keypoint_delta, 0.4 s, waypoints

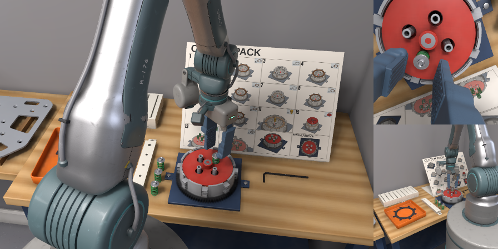R 63 651 701, 0 100 0, -64 0 77, 34. Camera 754, 0 64 77, 100 0 0

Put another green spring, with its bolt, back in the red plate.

R418492503513500516486500482
